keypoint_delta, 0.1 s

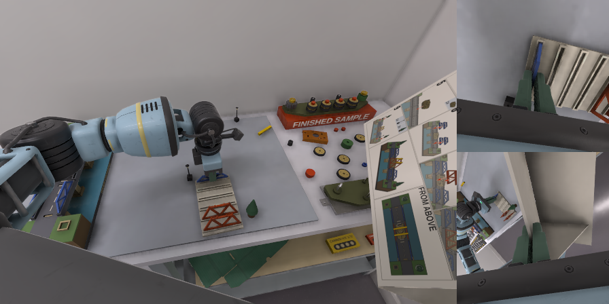R 461 148 230, -48 86 18, 81 51 -29, 3. L -49 511 393, 1 100 0, 22 -1 -97, 6. Base. Head 15 46. Camera 1403, 0 72 69, 100 0 0

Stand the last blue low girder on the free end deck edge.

R500500500496496501503501499 L500500500499500504501500496 B500500500
